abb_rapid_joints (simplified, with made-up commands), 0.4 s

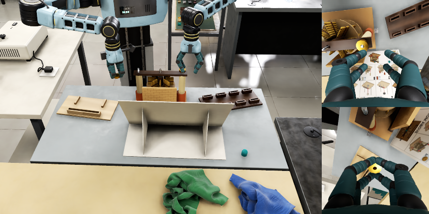R joints 100 46 -104 122 -88 81 -116, 386 -134 1023, 0 -1 -100, 98 19 0, 0, tips 20 -5 129, 19 6 129, -19 1 128, -19 -4 129. L joints 111 52 -113 119 -86 75 134, 434 177 1044, 9 -3 -100, 34 94 1, 37, tips 19 27 131, 19 -26 131, -19 -27 131, -19 27 131. Torso joints 774. Base. Camera 1461 -152 1754, -74 15 -65, 20 98 -1
T_ROB_R: MoveAbsJ [100.0,46.3,-103.8,122.3,-88.1,81.0,-115.8], v10, fine, tool0;
T_ROB_R: g_MoveTo 0.0;
T_ROB_R: Set_thumb [20.1,-4.5,128.7];
T_ROB_R: Set_index [18.6,6.1,129.0];
T_ROB_R: Set_middle [-18.6,1.1,128.4];
T_ROB_R: Set_ring [-18.6,-4.3,129.3];
T_ROB_L: MoveAbsJ [111.5,52.1,-113.3,118.6,-85.6,74.8,134.0], v10, fine, tool0;
T_ROB_L: g_MoveTo 37.0;
T_ROB_L: Set_thumb [19.0,26.8,130.8];
T_ROB_L: Set_index [18.6,-26.4,130.6];
T_ROB_L: Set_middle [-18.6,-26.6,130.8];
T_ROB_L: Set_ring [-18.6,26.7,130.8];
Set_torso [773.8];
Set_base [0.0,0.0,0.0];

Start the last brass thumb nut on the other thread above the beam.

T_ROB_R: MoveAbsJ [102.6,31.9,-97.6,118.3,-80.7,84.1,-137.7], v300, fine, tool0;
T_ROB_R: Set_thumb [18.9,3.4,124.8];
T_ROB_R: Set_index [18.6,-8.3,121.5];
T_ROB_R: Set_middle [-18.6,-10.6,120.8];
T_ROB_R: Set_ring [-18.6,11.1,120.6];
T_ROB_L: MoveAbsJ [112.6,48.0,-115.2,121.8,-87.1,73.5,162.9], v80, fine, tool0;
T_ROB_L: g_MoveTo 37.4;
T_ROB_L: Set_thumb [19.0,27.0,130.8];
T_ROB_L: Set_index [18.6,-26.7,130.7];
T_ROB_L: Set_middle [-18.6,-26.9,130.6];
T_ROB_L: Set_ring [-18.6,27.0,130.6];
Set_torso [772.2];
Set_base [0.0,0.1,0.0];
